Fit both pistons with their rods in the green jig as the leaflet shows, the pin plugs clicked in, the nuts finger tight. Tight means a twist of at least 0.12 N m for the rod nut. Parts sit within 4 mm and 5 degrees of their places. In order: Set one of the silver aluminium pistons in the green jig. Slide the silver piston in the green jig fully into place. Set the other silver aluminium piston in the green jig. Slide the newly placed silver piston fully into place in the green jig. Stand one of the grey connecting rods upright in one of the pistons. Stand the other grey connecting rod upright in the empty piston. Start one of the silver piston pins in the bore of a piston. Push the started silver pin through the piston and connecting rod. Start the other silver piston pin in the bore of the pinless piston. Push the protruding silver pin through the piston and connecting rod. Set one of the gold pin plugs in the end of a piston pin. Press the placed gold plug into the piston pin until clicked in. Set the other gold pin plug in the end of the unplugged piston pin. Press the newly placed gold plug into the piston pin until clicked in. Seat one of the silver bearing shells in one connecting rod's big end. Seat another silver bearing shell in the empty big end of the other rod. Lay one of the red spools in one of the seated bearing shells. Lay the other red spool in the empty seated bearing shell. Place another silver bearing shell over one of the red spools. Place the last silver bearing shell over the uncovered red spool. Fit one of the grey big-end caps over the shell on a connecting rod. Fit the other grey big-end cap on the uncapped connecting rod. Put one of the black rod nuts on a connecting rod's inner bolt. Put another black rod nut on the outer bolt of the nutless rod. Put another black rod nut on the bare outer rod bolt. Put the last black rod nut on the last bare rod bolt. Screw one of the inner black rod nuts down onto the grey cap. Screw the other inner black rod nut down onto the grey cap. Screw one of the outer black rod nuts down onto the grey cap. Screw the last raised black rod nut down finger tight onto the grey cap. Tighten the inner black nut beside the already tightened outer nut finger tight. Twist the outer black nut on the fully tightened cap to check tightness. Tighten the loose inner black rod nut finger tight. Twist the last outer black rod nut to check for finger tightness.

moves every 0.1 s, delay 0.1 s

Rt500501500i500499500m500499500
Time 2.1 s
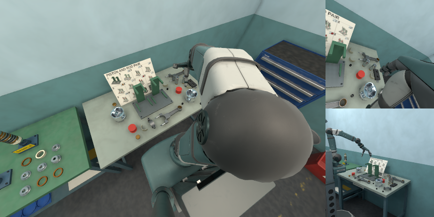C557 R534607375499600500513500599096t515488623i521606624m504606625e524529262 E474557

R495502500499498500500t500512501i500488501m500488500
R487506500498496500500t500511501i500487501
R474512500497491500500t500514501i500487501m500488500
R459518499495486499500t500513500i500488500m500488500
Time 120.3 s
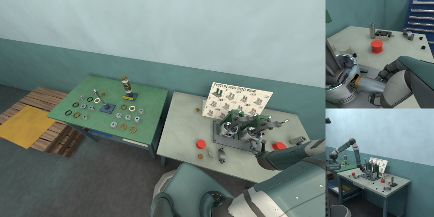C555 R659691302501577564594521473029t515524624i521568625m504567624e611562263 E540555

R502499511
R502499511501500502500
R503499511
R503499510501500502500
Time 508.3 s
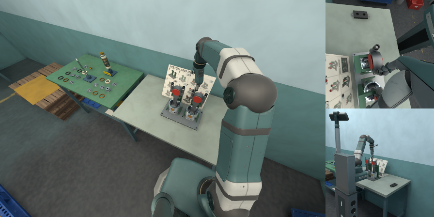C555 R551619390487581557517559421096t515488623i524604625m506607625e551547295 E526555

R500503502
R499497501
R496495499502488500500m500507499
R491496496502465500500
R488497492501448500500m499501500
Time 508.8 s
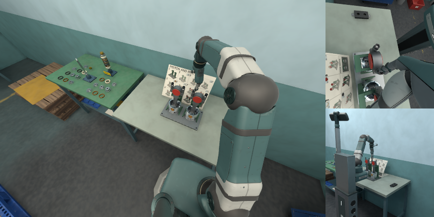C555 R550618389480580556526560424096t515488623i524604625m507613625e551546292 E526555

R488499490501442500500m500495501
R490500488500441500500m500493501
R492500486500441500500
R495500484500441500500
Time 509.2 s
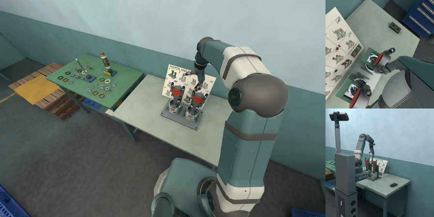C555 R544618384445580525573560467096t515488623i524604625m507608625e552544289 E526555

R499500484500441500500
R502500484500442500500
R505500484500442500500
R508500486500442500500
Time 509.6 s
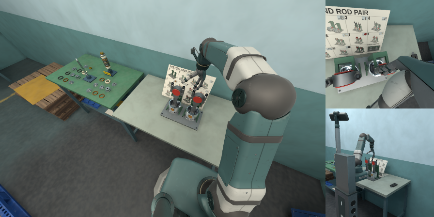C555 R543618376445580477573560531096t515488623i524604625m507607626e553543288 E526555

R511500488500442500500
R514500491500442500500
R515500493500442500500
R516500496500442500500
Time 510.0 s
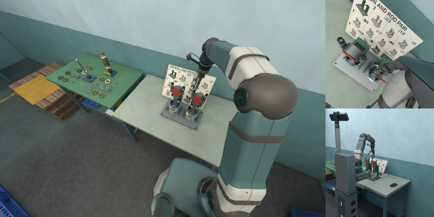C555 R549617370479580444527560575096t515488623i524604625m507607626e554543289 E526555

R516500499500441500500
R516500503500441500500
R515501507500440500500
R514500510500440500500
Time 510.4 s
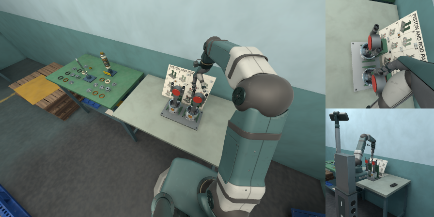C555 R558618370528580447463560571096t515488623i524604625m507607626e554546292 E526555

R512500512500440500500
R509500514500439500500
R505500516500439500500
R501500517500439500500
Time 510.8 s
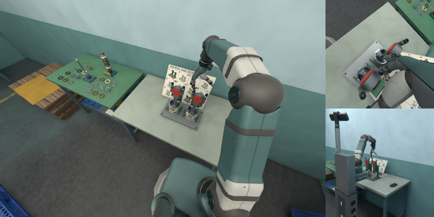C555 R563618377558580486422560519096t515488623i524604625m507607626e554548294 E526555

R498501517500439500500
R495500516500438500500
R491499514500438500500
R488501512500438500500
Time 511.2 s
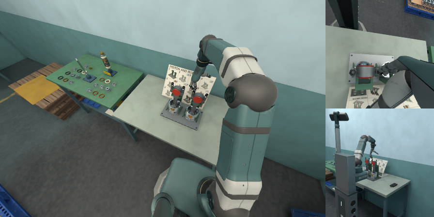C555 R562618386549580536435560453096t515488623i524604625m507607626e552548295 E526555

R486504509500439500500
R488506506500452500500
R494508503500474500500
R502508500500505500500
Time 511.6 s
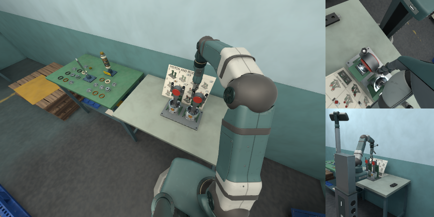C555 R555619390512580559484560422096t515488623i524604625m506605626e552548294 E526555

R510507497500535500500
R515505494500555500500m501505499
R515504491500562500500m501507499
R513504488501563500500m501508499
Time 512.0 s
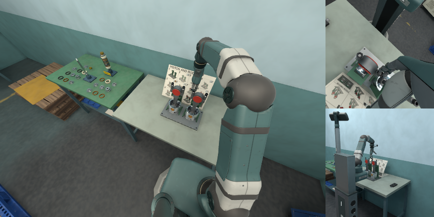C555 R560620388539580546449560439096t515488623i524604625m506601625e552549296 E526555

R510504486501563500500m501509500
R507505485501563500500m501509500
R504505484500563500500m501509500
R500506484499562500500m501509500
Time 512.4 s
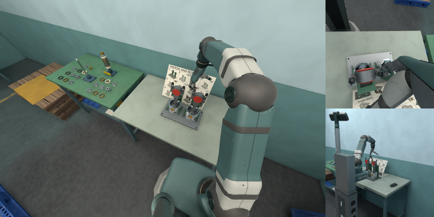C555 R563619380560580501420560500096t515488623i524604625m506604625e554548295 E526555

R497506484499562500500
R494507485499562500500m501508500
R491507487499562500500
R488507490498561501500
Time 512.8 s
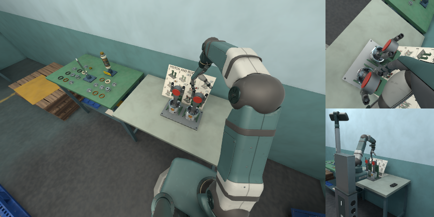C555 R560619373540581457447559561096t515488623i524604625m507606625e554546292 E526555

R486507493497561501500
R485507496497561501500
R484507499497560501500
R485507502497560501500
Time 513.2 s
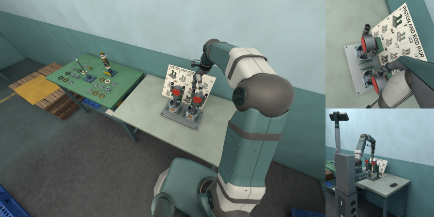C555 R552619371493582443510558581096t515488623i524604625m508607625e554544289 E526555

R486507506497560501500m499507500
R487507509497559501500
R489507511497559501500m499508499
R491507513497559501500
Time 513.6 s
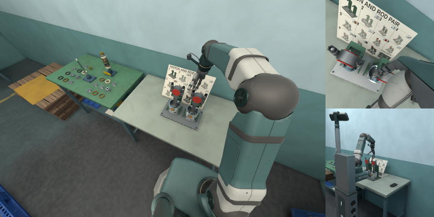C555 R545619375452581467564559549096t515488623i524604625m506606626e553543288 E526555

R494507515497560501500
R497508517498560501500
R500508517498560500500m500507499
R504508516499560500500
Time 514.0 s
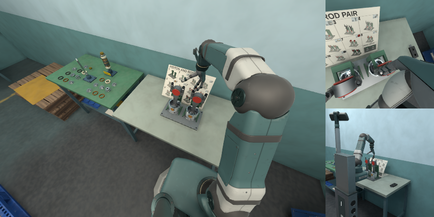C555 R544619383441580512578560485096t515488623i524604625m506607625e552544290 E526555

R507508516500560500500
R510508514500560500500
R512507512500561500500
R511507509501549500500
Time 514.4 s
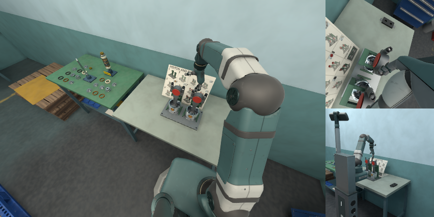C555 R548619389469580550542559431096t515488623i524604625m507607625e551547294 E526555

R506507505502527500500m499506500
hold
hold
hold
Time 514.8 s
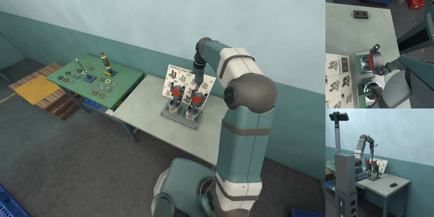C555 R551620390487581558517559421096t515488623i524604625m507607625e551547294 E526555

hold
hold
hold
hold
Rm499507500
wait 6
Rm498507500
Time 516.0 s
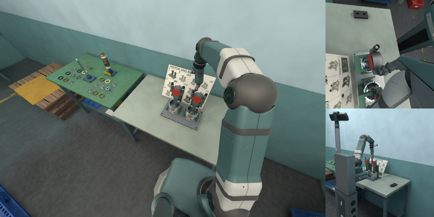C555 R551620390487581558517559421096t515488623i524604625m507606625e551547294 E526555

hold
hold
Rm499508499
hold
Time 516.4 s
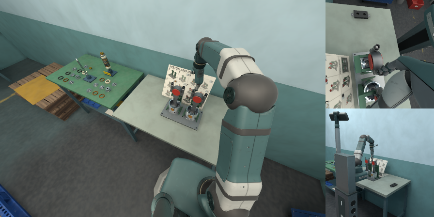C555 R551620390487580558517559421096t515488623i524604625m506606625e551547294 E526555

hold
Rm499509499
Rm499509498
hold
Rm500509498
Rm500509499
hold
Rm500510499
hold
hold
hold
hold
hold
hold
hold
hold
Rm500510499
hold
Rm500511499
hold
Rm500511498
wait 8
Rm500511498
R500506502
R500501501
R499496499501498500500
R494495496501479500500
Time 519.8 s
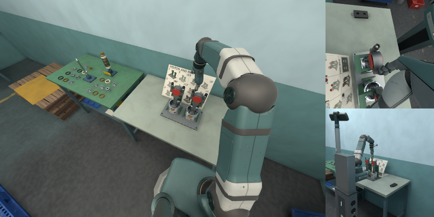C555 R551619390487580558517559422096t515488623i524604625m507609625e551547293 E526555

R489497493501457500500
R488499491501444500500m500497501
R488500489501441500500m500491502
R491500487500441500500m500491502
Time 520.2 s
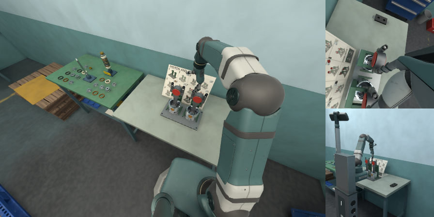C555 R546618387456580541558560445096t515488623i524604625m506615624e551544290 E526555

R494500484500441500500m500494501
R497500484500442500500
R500500484500442500500
R503500484500442500500
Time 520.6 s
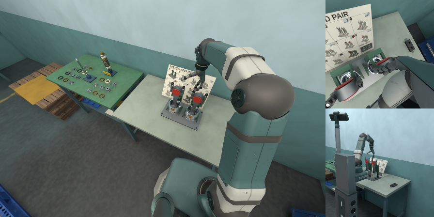C555 R543618379440580496580560506096t515488623i524604625m506607626e552543288 E526555

R506500485500442500500
R510500487500442500500
R512500489500441500500
R514500492500441500500
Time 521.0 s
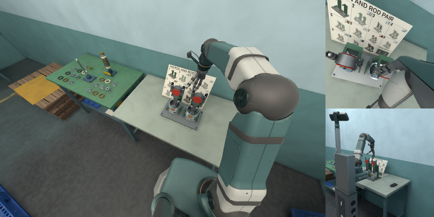C555 R546618371462580454550560562096t515488623i524604625m506607626e554543288 E526555

R515500494500442500500
R516500498500442500500
R517500501500441500500
R516500504500440500500
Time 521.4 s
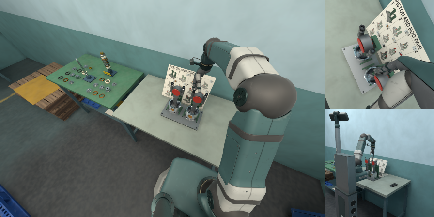C555 R554618369509580441489560579096t515488623i524604625m506607626e554544290 E526555

R515500507500440500500
R512500511500440500500
R510500513500440500500
R507501515500440500500
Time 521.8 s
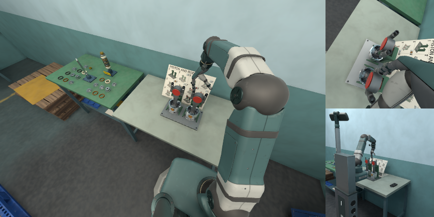C555 R562618374550580468433560544096t515488623i524604625m506607626e554547293 E526555

R504500516500439500500
R500500517500439500500
R497500517500438500500
R494500515500439500500
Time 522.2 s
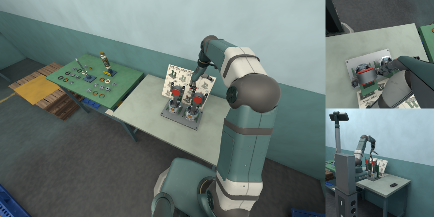C555 R563618382558580517423560478096t515488623i524604625m506607626e553548295 E526555

R491500514500438500500
R487502511500438500500
R485505508500441500500
R490508505500460500500
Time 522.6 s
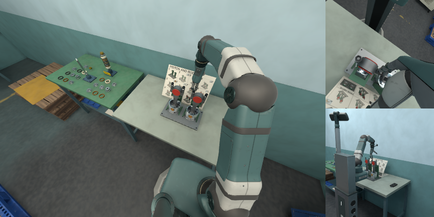C555 R558619389525580555467560427096t515488623i524604625m506607626e552547294 E526555

R497509502500486500500
R506508498500519500500
R512507496500545500500
R515506494501559500500m501506499
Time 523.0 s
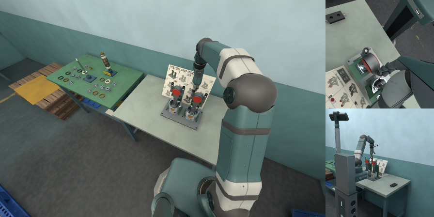C555 R557620389522580556472560425096t515488623i524604625m506601626e552548295 E526555

R515505491501562500500m501508499
R512505487501563500500m501510499
R509505485500563500500m502511500
R506506484500563500500m502511500
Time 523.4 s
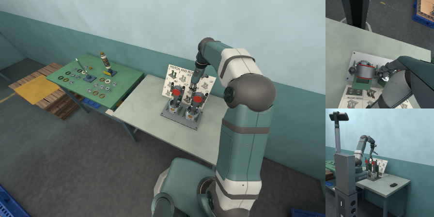C555 R562620383557580521425560473096t515488623i524604625m506602625e553548296 E526555

R503506484500563500500m502511500
R500507484499562500500m502511499
R496507485499562500500m501511499
R492507486499562501500m501511499
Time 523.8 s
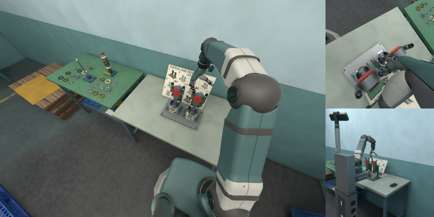C555 R562620375553580472430560540096t515488623i524604625m507604625e554547294 E526555

R489507488498561501500m501511499
R487507491497561501500m501511499
R486508494497561501500
R485508498497561501500m500510499
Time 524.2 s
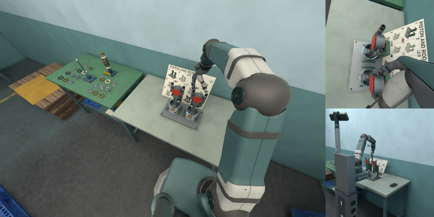C555 R555620370513581444483558580096t515488623i524604625m508607625e554544290 E526555

R485508500497560501500
R486508504496560501500m498509499
R487508507496560501500
R489508510496560501500
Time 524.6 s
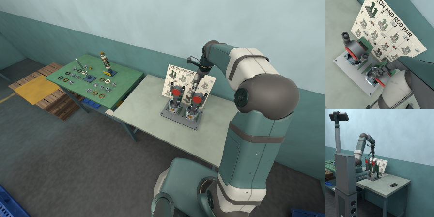C555 R547620372466581453546558567096t515488623i524604625m508607625e554543288 E526555

R490508512497560501500m497510500
R493508514497560501500
R496508515497560501500
R500509516497560501500
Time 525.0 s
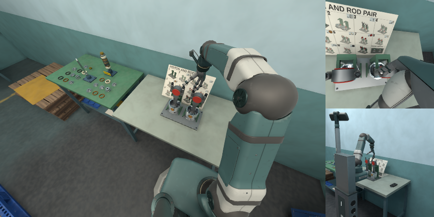C555 R543620379440580493579560513096t515488623i524604625m507605626e552543289 E526555

R502509516498560501500m498511498
R505509515499560500500
R507509514499558500500
R505509510500540500500m499512498
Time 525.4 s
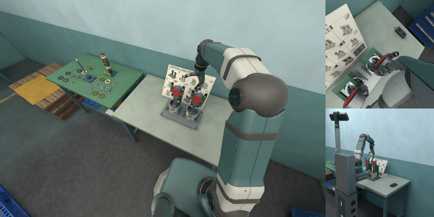C555 R546620387453580538562560450096t515488623i524604625m506605626e552545292 E526555

R502509506501519500500
R499508503501505500500m499512498
hold
Rm498512497
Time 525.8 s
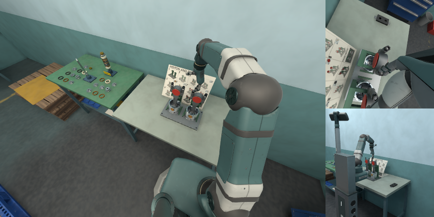C555 R547620389464580547548559435096t515488623i524604625m507606626e551546293 E526555

hold
hold
hold
hold
hold
hold
Rm498511499
hold
hold
hold
Rm498511499
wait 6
Rm498511498
hold
hold
hold
hold
hold
Rm498510498
hold
hold
hold
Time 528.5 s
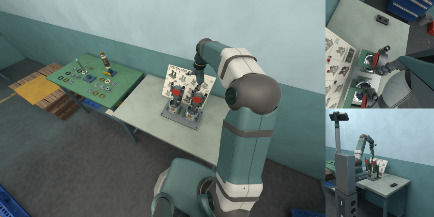C555 R547620389464581547548559435096t515488623i524604625m506606625e551546293 E526555

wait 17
R505508504502525500500
R510508507502544500500
R509508506501537500500m497511499
R504508504501516500500
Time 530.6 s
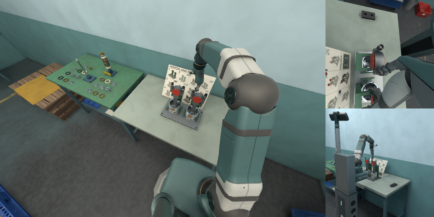C555 R551620390485581557520559422096t515488623i524604625m506606625e551547294 E526555

Rm498511499
R499508503
R499508503
hold
Rm499511498
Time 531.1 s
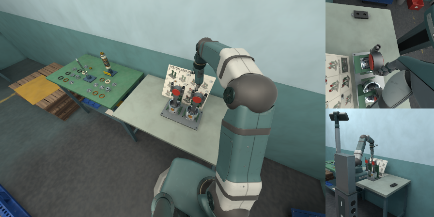C555 R551620390487581557518559421096t515488623i524604625m506606625e551548295 E526555

hold
hold
hold
hold
hold
hold
hold
Rm499511498
hold
hold
Rm500511499
hold
hold
hold
hold
Rm499512498
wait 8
Rm499512497
hold
hold
hold
Rm498512498
hold
hold
Rm499512499
hold
hold
hold
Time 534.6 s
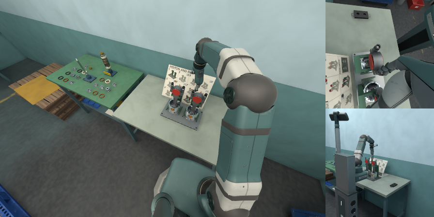C555 R551620390487581557518559421096t515488623i524604625m506606625e551548295 E526555

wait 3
Rm499513498
hold
R499504501
R498498500
R494496497502488500500
R490497494502466500500
R488499491501448500500m499505498
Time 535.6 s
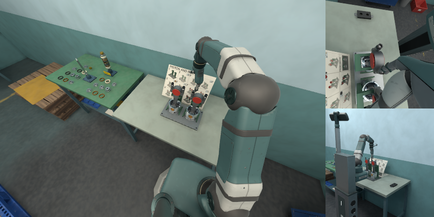C555 R549618389475580554533560427096t515488623i524604625m506617624e551546292 E526555

R488500490501442500500m500496500
R490500488501441500500m501490502
R492500486500441500500m501490502
R496500484500441500500
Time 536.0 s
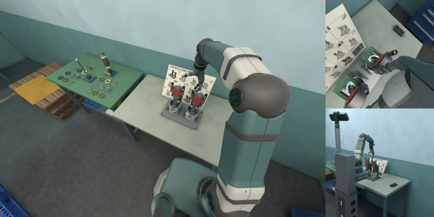C555 R543619383443580519576560475096t515488623i524604625m506610625e552543289 E526555

R499500484500442500500
R502500484500442500500
R505500485500442500500
R508500486500442500500
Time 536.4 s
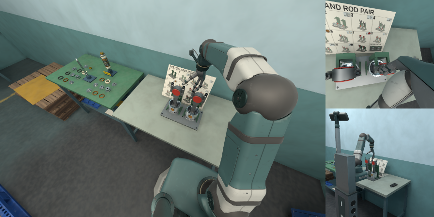C555 R544618374447580471570560539096t515488623i524604625m506607625e553543288 E526555

R511500488500442500500
R514500490500442500500
R515500493500441500500
R516502497500441500500
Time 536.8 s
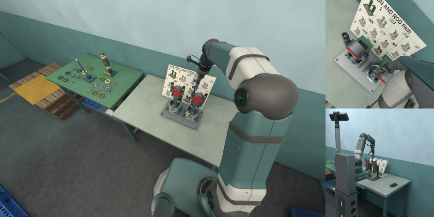C555 R550618369485580442520560578096t515488623i524604625m506607625e554543288 E526555

R516504500500441500500
R513507501500453500500
R507509501500476500500
R499509500499505500500
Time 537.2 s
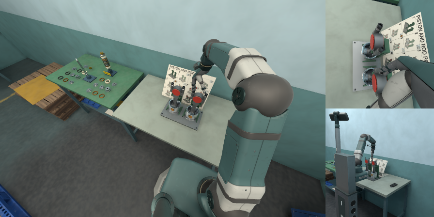C555 R557620370522581445470559575096t515488623i524604625m506604625e554545291 E526555

R491508498499534500500
R487507498498552501500
R485506500498559501500i500503499m500506500
R485506504497560501500i500504499
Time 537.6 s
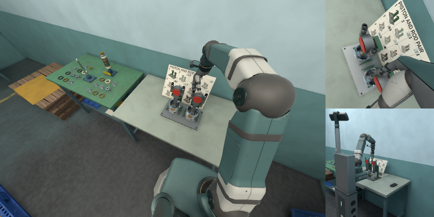C555 R551621370487581443517558580096t515488623i524603625m506602625e554543289 E526555

R486506507497560501500i500505498m500508499
R488506509497560501500i499505498
R490506511498560501500m500509499
R493506513498560501500i499505498m499510499
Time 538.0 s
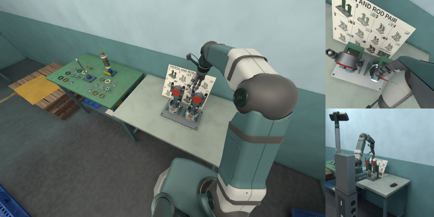C555 R544621375448581471569559542096t515488623i524604625m507603625e553543288 E526555

R496506515498560501500i500505498m499510499
R499507516498560501500i500505498m499511499
R501507516498560501500
R505507516498560500500i500506498m499512499
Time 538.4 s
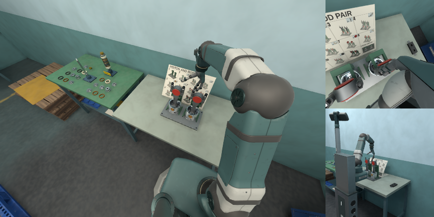C555 R544620383442580518577560478096t515488623i523605625m507603625e552544290 E526555

R508507515499561500500m499512499
R507507511500549500500m499512499
R503507507500526500500i501499500m499513498
Ri500497501m499513498
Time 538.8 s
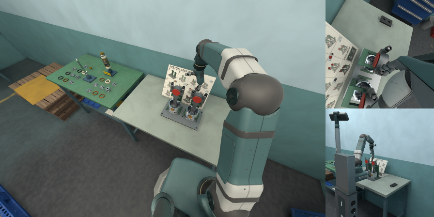C555 R547620389463580547548560436096t515488623i523609623m507604625e551546293 E526555

R499507502501502500500i500497501m499513498
Rm499514498
hold
hold
